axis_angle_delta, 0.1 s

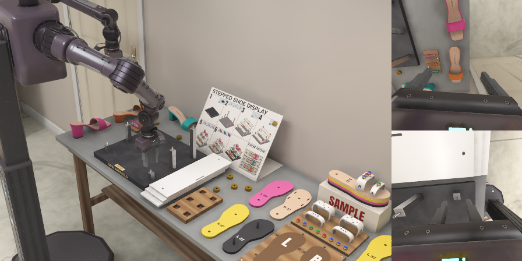R 352 -330 107, 0 0 -100, -99 -16 0, 40. L 492 278 269, 0 0 -100, 0 100 0, 110. Base. Camera -384 -1735 1106, 50 73 -48, 83 -56 1

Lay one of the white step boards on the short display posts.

right position: 0.0 0.2 0.1; rotation: -0.99 -0.11 0.04 0.1
left position: 0.0 0.2 -0.1; rotation: -1.00 0.05 -0.06 0.1
base: 0.0 -0.7 0.4
